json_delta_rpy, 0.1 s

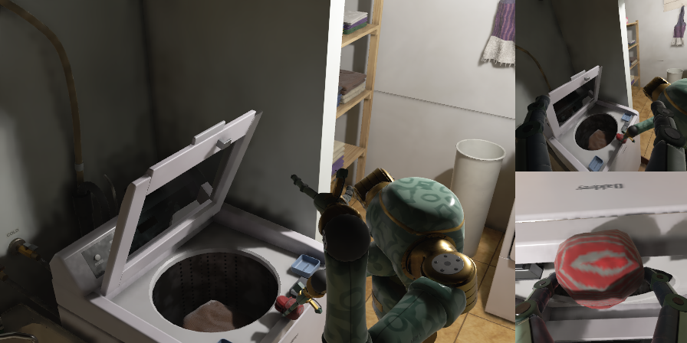R 183 -326 961, 40 -40 -83, 70 71 0, 68, tips 0 -40 96, 0 39 97. L 266 113 1647, -12 -99 -7, -96 13 -26, 83, tips 0 50 96, 0 -49 97. Camera 536 872 2108, -18 -86 -48, -98 20 0

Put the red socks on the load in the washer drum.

{"right": {"grip": 0.73, "thumb": {"thumb_x": 0.0, "thumb_y": 1.8, "thumb_z": 0.0}, "index": {"index_x": 0.0, "index_y": -1.4, "index_z": 0.0}}}
